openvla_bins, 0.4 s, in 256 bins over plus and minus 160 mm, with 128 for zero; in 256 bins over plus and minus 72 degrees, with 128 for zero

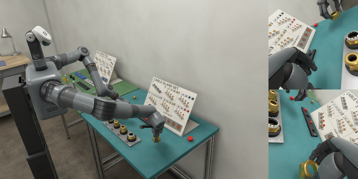R 135 291 1340, 10 89 45, 10 -45 89, 39, tips 17 19 124, 26 75 125, 6 74 124, -13 42 58. L -64 178 1574, 13 89 45, -97 2 24, 41, tips 17 -18 124, 26 -75 125, 6 -76 125, -13 -40 67. Base. Camera 959, -9 -89 -45

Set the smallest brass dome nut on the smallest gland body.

91 110 141 129 130 129 63 128 128 128 128 127 127 128 128 128 128 128 128 139 97 188 125 102 115 109 128 128 128 128 128 128 128 128 128 128 128 128 128 128 128
